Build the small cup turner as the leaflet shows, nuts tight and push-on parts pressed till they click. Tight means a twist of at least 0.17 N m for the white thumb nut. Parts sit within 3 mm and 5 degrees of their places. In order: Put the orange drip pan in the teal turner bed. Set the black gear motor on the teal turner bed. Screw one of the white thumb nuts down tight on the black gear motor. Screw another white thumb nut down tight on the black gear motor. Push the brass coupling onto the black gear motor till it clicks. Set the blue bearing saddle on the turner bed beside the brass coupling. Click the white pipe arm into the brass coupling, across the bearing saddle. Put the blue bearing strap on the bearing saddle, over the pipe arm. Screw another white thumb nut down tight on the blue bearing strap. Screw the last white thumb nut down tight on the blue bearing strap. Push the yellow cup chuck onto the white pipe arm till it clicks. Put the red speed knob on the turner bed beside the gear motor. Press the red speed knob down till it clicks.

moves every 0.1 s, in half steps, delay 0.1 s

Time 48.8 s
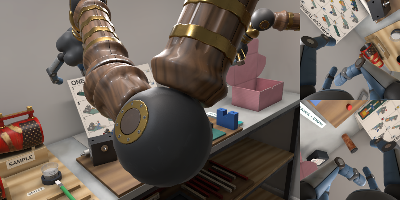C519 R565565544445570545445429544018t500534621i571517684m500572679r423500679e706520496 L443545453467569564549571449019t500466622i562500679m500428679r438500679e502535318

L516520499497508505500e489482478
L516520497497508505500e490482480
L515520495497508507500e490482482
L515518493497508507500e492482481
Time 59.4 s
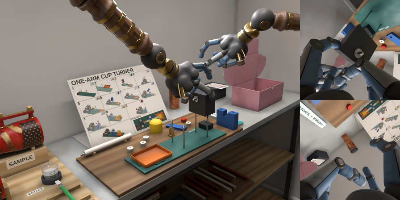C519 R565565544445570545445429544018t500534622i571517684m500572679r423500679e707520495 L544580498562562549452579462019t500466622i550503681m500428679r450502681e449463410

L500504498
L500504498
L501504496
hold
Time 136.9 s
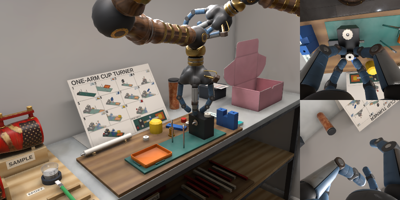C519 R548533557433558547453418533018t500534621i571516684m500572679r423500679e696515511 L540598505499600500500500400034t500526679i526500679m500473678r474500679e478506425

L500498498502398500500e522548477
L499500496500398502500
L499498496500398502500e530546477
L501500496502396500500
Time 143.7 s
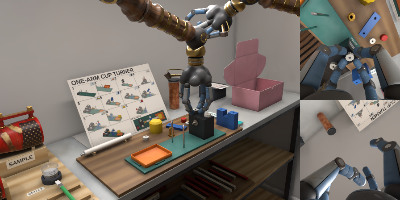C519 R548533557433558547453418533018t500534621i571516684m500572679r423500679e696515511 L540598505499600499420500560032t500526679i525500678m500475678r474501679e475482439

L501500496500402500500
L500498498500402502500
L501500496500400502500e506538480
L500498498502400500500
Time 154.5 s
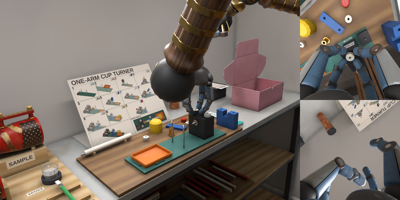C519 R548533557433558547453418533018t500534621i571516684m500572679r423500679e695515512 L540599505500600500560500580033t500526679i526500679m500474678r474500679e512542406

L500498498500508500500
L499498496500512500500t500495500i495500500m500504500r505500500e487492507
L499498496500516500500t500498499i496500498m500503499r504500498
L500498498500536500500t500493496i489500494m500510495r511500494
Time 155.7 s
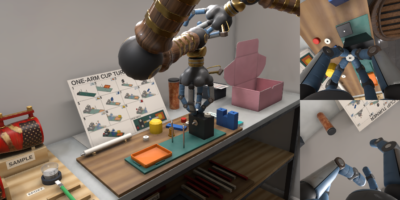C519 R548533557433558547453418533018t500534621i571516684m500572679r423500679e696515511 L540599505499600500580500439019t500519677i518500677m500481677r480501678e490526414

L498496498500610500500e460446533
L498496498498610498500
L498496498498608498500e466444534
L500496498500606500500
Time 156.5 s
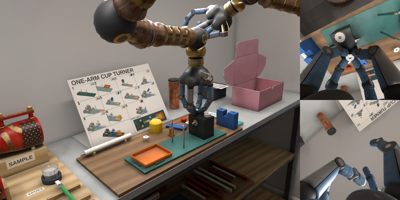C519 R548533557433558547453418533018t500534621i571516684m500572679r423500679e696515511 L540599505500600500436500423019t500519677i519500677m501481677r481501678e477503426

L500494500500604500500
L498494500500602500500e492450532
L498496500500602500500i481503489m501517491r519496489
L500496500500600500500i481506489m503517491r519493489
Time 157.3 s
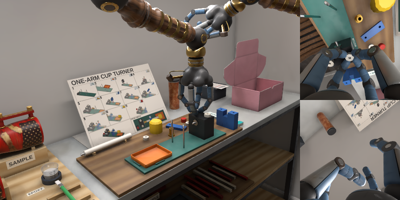C519 R548533557433558547453418533018t500534621i571516684m500572679r423500679e696515511 L540599505499600500415499553017t500518677i519493677m494481676r483506676e475487435

L499496496500600498500i481517489m514516491r516486491
L499496496500600500500i481518489m515516491r515484491e505464523
L501496496500586500500i480513488m519517490r515483491
L499496496500548500500
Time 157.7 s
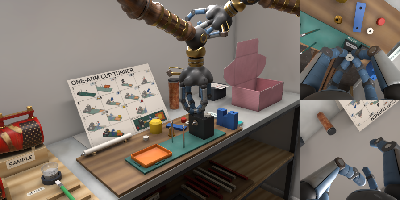C519 R548533557433558547453418533018t500534621i571516684m500572679r423500679e696515511 L540599505499600500472499596018t500518676i520502678m494481677r482504677e475479440

Li478505486
Lt499491495i481495488m516517489r514495491
Lt499491495i481493488r514498491
L497498495500512500500t499487492i475492483m517524483r520499487
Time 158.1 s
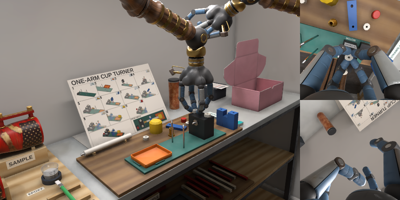C519 R548533557433558547453418533018t500534622i571516684m500572679r423500679e696515512 L540599506500600500484500599017t500517676i518509677m495481677r483496677e475478441

L497498495500540500500t499486491i473492482m518526482r522500486
L497496495498550500500t499486492i472491482m519525483
L497496495498532502500t499487492i473491483
Lt499486492i472492482
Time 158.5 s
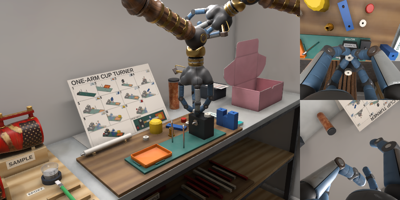C519 R548532557433558547453418533018t500534621i571516684m500572679r423500679e695515512 L540599505500600500508500600018t500517676i518506677m498480677r482501677e475476442

Lt499487492i473492482
Lt499487492i473492482r522496486
Lt499492495i483496490m505517490r514498492
Lt500499499i497499499m502503499r503500499
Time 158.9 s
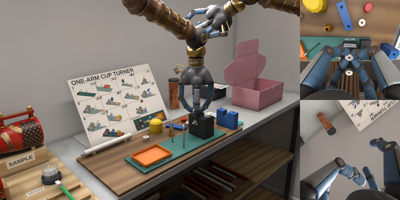C519 R548533557433558547453418533019t500534622i571516684m500572679r423500679e695515512 L540599505499600500510500600018t500517676i518505677m498480677r482501677e476476442

Lt500501500i501500500m500499500r499500500
Lt500501500i501500500m502499500r499499500
Lt500501499i502500499m502498499r499499499
Lt500502499i502500499m501498499r499499499
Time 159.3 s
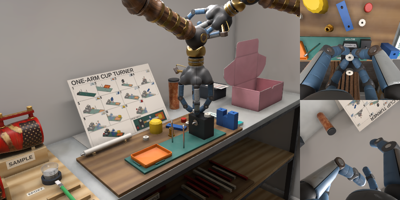C519 R548532557433558547453418533018t500534621i571516684m500572679r423500679e695515512 L540598505499600500510500599023t500520677i520506677m497477678r479502678e476476442

Li502500500m501498500r499499499
Lt500501500
L499494496m500501500
L499482496502500500500m500501500e496486501
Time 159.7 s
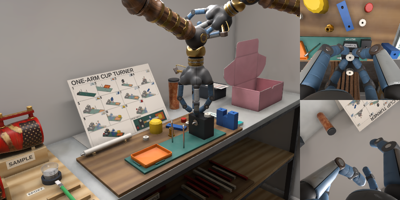C519 R548533557433558547453418533018t500534622i571516684m500572679r423500679e696515512 L540598505499600500510501599026t500522676i522506677m498476677r477501677e476475442

L497460496505502497500e485472495
L489434496511506496500i502499500r500499500
L470426494521510492500t500502502i503497501m501498501r498499501
L443440491534516489500t500503502i504496501r497500501
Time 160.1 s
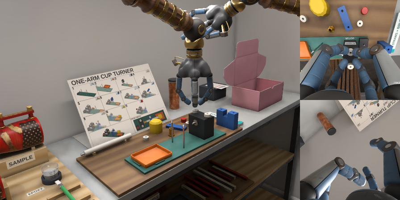C519 R548533557433558547453418533018t500534622i571516684m500572679r423500679e696515511 L537586505502600509514491599027t500522677i523505677m498476677r477500677e467467436

L422474488544520487500t500503501i503496501m501497501r497500501
L413524485546522486500t500502501m501498501r498500501
L418568486545520489500t500502501
L439596490539516492500r499500501
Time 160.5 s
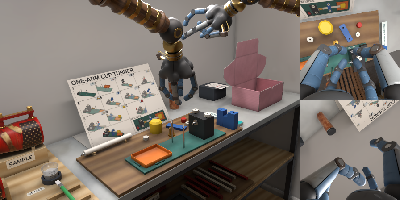C519 R547532556433558547453418533018t500534621i571516684m500572679r423500679e696515511 L520589504515591538527459587032t500526679i526501678m500474679r474500678e451472409

L462596492531512494500
L480576492523508495500
L491548494514504499500
L497522496506502501500
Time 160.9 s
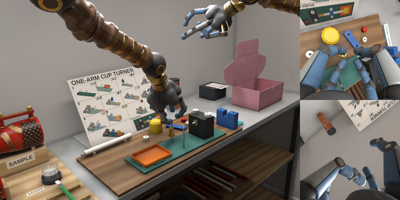C519 R548532557433558547453418533019t500534622i571516684m500572679r423500679e696515511 L514605504521583552531444577033t500526679i526501678m500474679r474500679e452488395

hold
hold
hold
Lt500503500i501499501m500510500r499500500
Lm500521488
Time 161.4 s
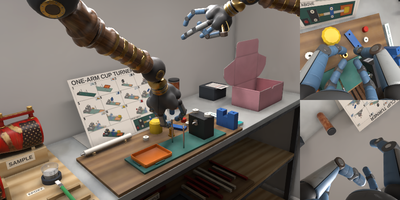C519 R548533557433558547453418533018t500534621i571516684m500572679r423500679e696515511 L514606504521582553531443576032t500527679i526500679m500475679r473500679e452489395

Lm500521488
Lt500501500m500520487
Lm500518485
Lm500518484
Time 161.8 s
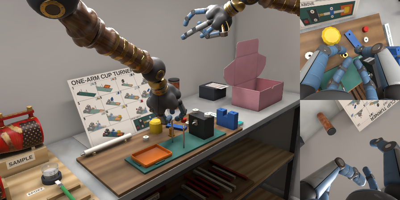C519 R548532557433558547453418533018t500534622i571516684m500572679r423500679e696515511 L514606504521582553531443576008t500529679i527500679m500502663r473500679e452489395

Lm500516483
Lm500515482
Lm500513481
Lm500510484
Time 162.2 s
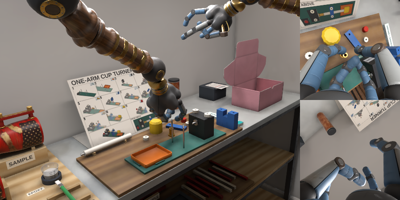C519 R548532557433558547453418533018t500534622i571516684m500572679r423500679e696515511 L514606504521582553531443576000t500529679i527500679m500522640r473500679e452489395

Lm500505487
Lm500502490
L502500498m500501492
L502510498m500500492
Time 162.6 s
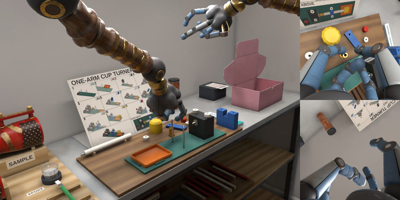C519 R548532557433558547453418533018t500534621i571516684m500572679r423500679e696515511 L514606504521582553531443576000t500529679i527500679m500527627r473500679e452489395

L502522498502500498500m500500492
L500534498m500499492
L499544496m500499493e518536498
L501546496e520540500
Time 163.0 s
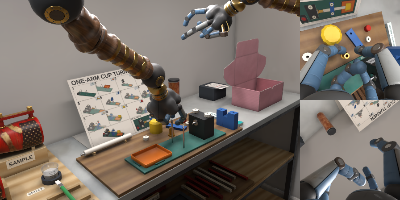C519 R548532557433558547453418533019t500534622i571516684m500572679r423500679e696515511 L514613504522582553530443576000t500529679i527500679m500526616r473500679e454494395

L502542498e517530505
L500530498e512518508
L500516498e507510507
L500506498e505504505
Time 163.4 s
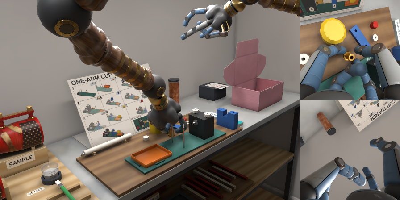C519 R548533557433558547453418533018t500534621i571516684m500572679r423500679e696515511 L514620504522582553530443576000t500529679i527500679m500526614r473500679e457499395

Le503500505
hold
hold
Li490500500r510500500
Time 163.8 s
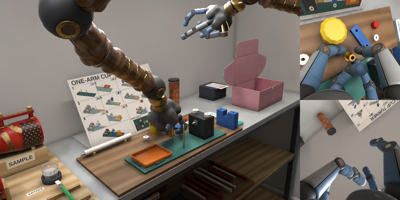C519 R548532557433558547453418533019t500534622i571516684m500572679r423500679e696515511 L514621504522582553530443576000t500529679i527500679m500526614r473500679e457500395

hold
hold
hold
Lr503500499
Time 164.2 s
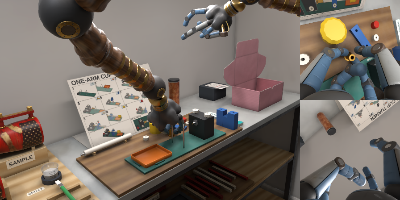C519 R548532557433558547453418533018t500534621i571516684m500572679r423500679e696515511 L514621504522582553530443576000t500529679i518500680m500526614r481500680e457500395

Li498500499r504499498
Li498501498r506499498
Li497501497r506499497
Li496501497r506500497
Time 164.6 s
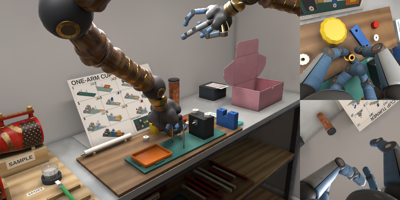C519 R548532557433558547453418533018t500534622i571516684m500572679r423500679e696515511 L514621504521582553530443576000t500529679i519500679m500526614r483499679e457500395

Li495501497
Li493500498r504501498
Li492500498r503502498
Rt500487523i523485496m500497500r503500500
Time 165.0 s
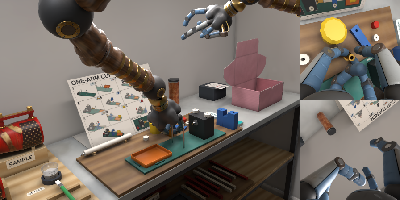C519 R548532557433558547453418533018t500534621i571516684m500572679r423500679e696515511 L514621504521582553530443576000t500529679i518500679m500526614r484500679e457500395

Rt500444556i520484495m500492500r509500500 L502490498
R501500496t500444551i511488495m500488500r513500500 L501476496
R503512487496496499500t500459528i498496497m500488500r512500500 L501452496
R505528476491492498500i492499499m500488500r512500501 L503430495500498498500
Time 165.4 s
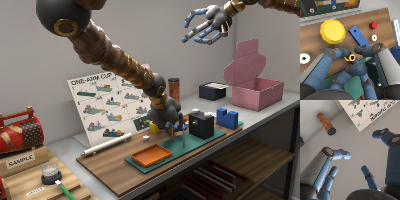C519 R548534556433559546452419534063t500479678i586501679m500561679r434500679e696514511 L514615504521582553530442576000t500529679i516500679m500526614r482501679e455496394

R511550463487484497500i489499499m500488499r512500500 L505416493498490492500
R516572450480476494500i488500500m500488500r512500500 L508412490494482483500
R518584441476472493500i488500500m500488500r512500500 L508422488492468469500
R518590437476472491500i488500500m500489500r512500500e523446530 L510438488487458458500e487496458
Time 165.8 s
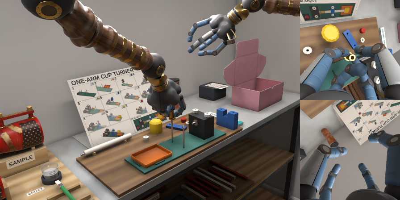C519 R550549545430566527444426536053t500475679i573500679m500547679r449500679e703509511 L516597502524581554511443581000t500529679i516500679m500526614r482501679e450488388

R517594435474470491500i488500500m500488500r512500500e510442541 L509450486486454452500
R515594436474470491500i488500500m500488500r512500500e498442547 L507454486484452452500
R518592437474470493500i488500500m500488500r512500500e485442554 L509458484482452451500
R518592437474470493500i488500500m500488500r513500500e471446559 L511460485480452451500
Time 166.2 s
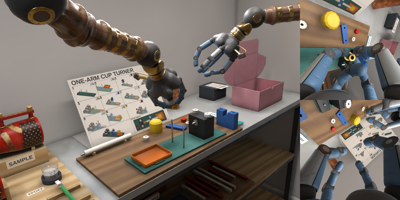C519 R553567533431572502433435536040t500475679i560500679m500535679r461500679e705501516 L518588500532578554468455584000t500529679i516500679m500526614r482501679e449491379

R518594437474470493500i488500500m500494500r512500500e456460556 L511464483478454452500
R516594438474470493500i488500500m500495500r506500500e448484544 L513468483478456452500
R516590439476470493500i488500500r505500500e448516523 L511472483476456452500
R515582444478472492500i488500500 L513476483473456450500
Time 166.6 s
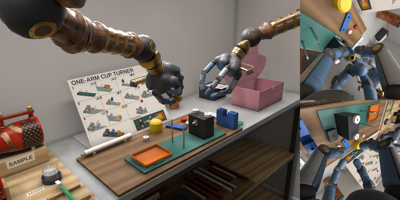C519 R558590517438573471422445531031t500475679i543500679m500525679r473500679e696495527 L521580497542574553426493567000t500529679i516500679m500526614r482501679e452498367

R509562455483480495500i488500500 L513480483473456450500
R506540468489486496500i488500500 L512484481472456453500
R505518485t500501499i494500499m500499499r501500499 L512488481470458453500
Rt500500499i492500500m500500499r500500499 L513492483467460452500
